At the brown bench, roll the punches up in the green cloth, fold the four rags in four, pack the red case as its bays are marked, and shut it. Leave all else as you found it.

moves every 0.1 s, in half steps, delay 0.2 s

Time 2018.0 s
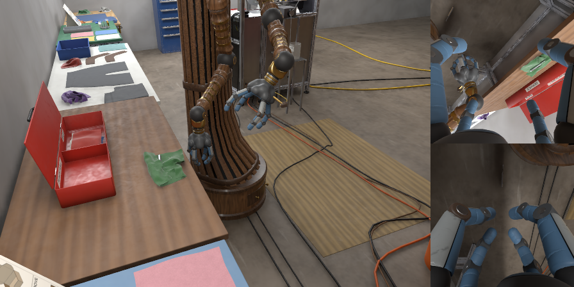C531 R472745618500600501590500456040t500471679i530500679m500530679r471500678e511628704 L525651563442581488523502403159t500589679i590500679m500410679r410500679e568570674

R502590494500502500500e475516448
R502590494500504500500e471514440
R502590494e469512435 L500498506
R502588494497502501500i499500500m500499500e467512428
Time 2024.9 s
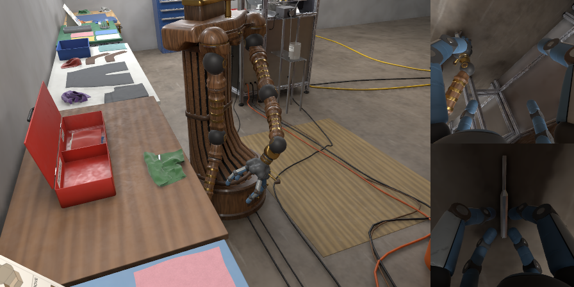C531 R473889614500600500588500452039t500471679i529500679m500529679r471500678e494733669 L526750564442581488523502403159t500589679i590500679m500410679r410500679e568669674

R502510505
R502512505
R502510505
R500510504
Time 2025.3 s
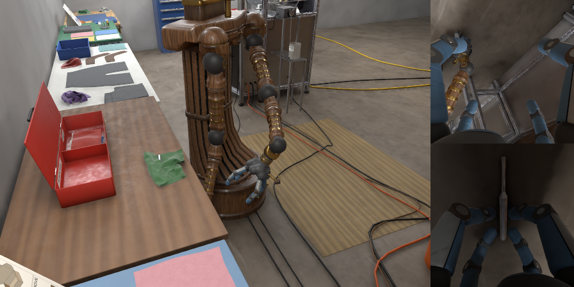C531 R473891615500600500588500452039t500471679i529500679m500529679r471500678e494733668 L526750564442581488523502403159t500589679i590500679m500410679r410500679e568669674

R499508502
R501506498
R502506501
hold
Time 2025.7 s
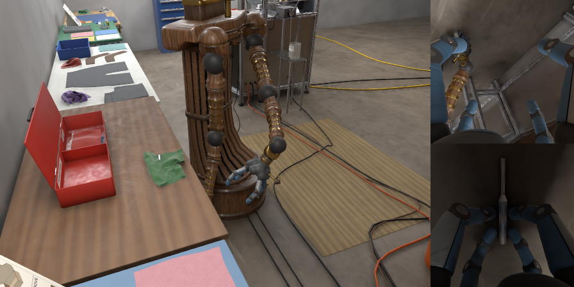C531 R473893616500600500588500452039t500471679i529500679m500529679r471500678e492733665 L526750564442581488523502403159t500589679i590500679m500410679r410500679e568669674

hold
R500500500
Rt500500499
R500500500498500499500
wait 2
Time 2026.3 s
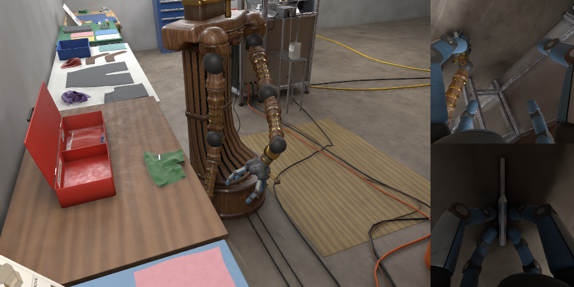C531 R473894615500600500588500452038t500471679i529500679m500529679r471500678e491733663 L526750564442581488523502403159t500589679i590500679m500410679r410500679e568669674

Rt500502500i498500500m500498500r502500500
Rt500504500i496500500m500495500r504500500
Ri495500500
Rt500504500i495500500m500495500r504500500
Rt500504501i495500500m500495500r504500500
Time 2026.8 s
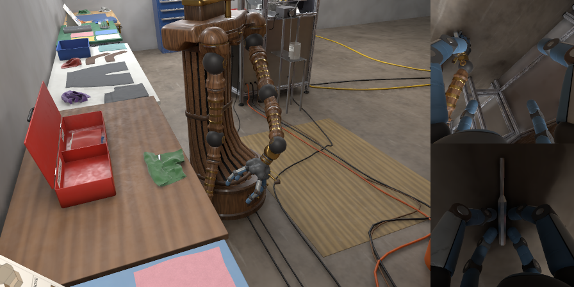C531 R474894616500600500588500452033t500474678i527500679m500526679r473500679e492733663 L526750564442581488523502403159t500589679i590500679m500410679r410500679e568669674

Rt500504501i494500500m500495500r504500500
Rt500499500i494500499m500495500r505500500
Ri494500499m500500499r500499500
Rt500504498i495500498m500495498r504500498
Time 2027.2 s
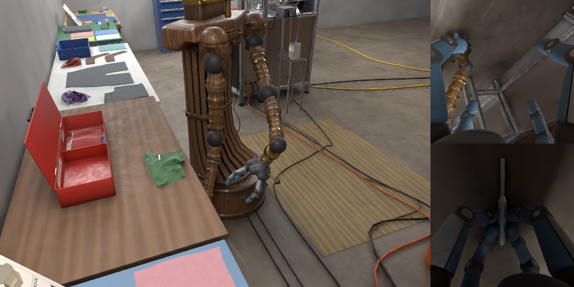C531 R473894616500600500588500452024t500478679i523500680m500522679r477500679e492733663 L526750564442581488523502403159t500589679i590500679m500410679r410500679e568669674

Rt500510496i489500494m499489494r510500494
Rt500514494i484500491m499483491r517501491
Ri483499490m499483490r516501491
Ri486496492m497485492r512503494
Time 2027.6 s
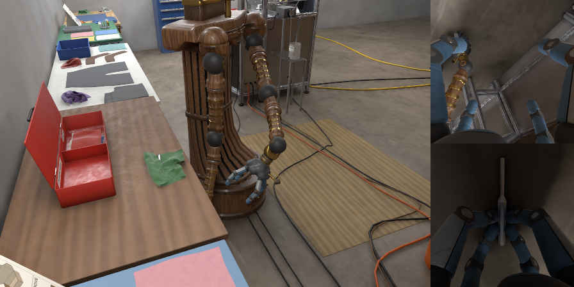C531 R473894616500600500588500452019t500480678i519502678m502518678r481498677e492733663 L526750564442581488523502403159t500589679i590500679m500410679r410500679e568669674

Rt500508496i492494496m495491495r506505497
Rt500504498i498493499m495497499r500506500
Rt500503499i500493500m495498500r499506501
hold
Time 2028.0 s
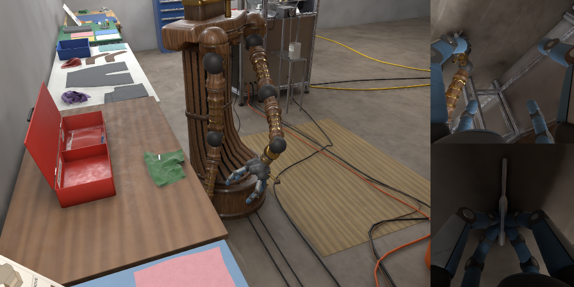C531 R473894615500600500588500452014t500482677i515504676m503515676r484497675e492733663 L526750564442581488523502403159t500589679i590500679m500410679r410500679e568669674

hold
R499498502i498493499m494498499r500506500
R499496502
R500492500
R500486500i496498498m498496498r504501498
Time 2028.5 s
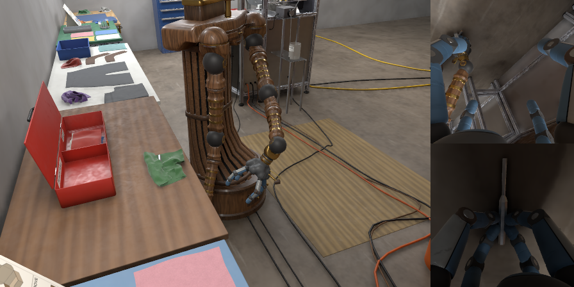C531 R473894615500600500588500452014t500482678i517502676m503515677r483499677e492733664 L526750564442581488523502403159t500589679i590500679m500410679r410500679e568669674

R500480500t500503498i495500497m499494496r506500496
R500478500t500504498i493500497m499493496r508500496
R499484502i493499497m499492496r508501496
Rt500504498i494499497m498492496r508502496
